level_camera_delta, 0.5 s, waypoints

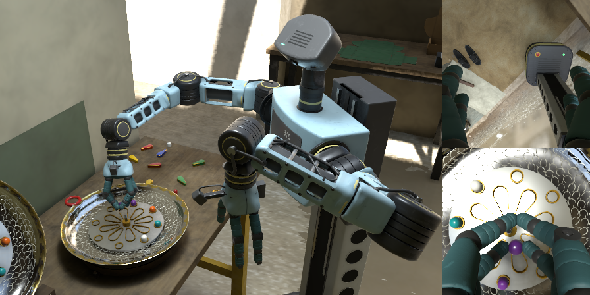R -291 782 1011, 5 90 -43, -100 1 -9, 0, tips 19 -6 131, 19 7 131, -19 14 131, -19 -16 131. L 40 584 655, 0 100 0, -27 0 96, 112, tips 19 66 131, 19 -66 131, -19 -66 131, -19 66 131. Base. Camera 919, 0 50 87, 100 -1 0

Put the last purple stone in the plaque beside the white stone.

R509535389499500501500t500503499i500496498m500495498r500505498 L500500499500500500500 B500500500
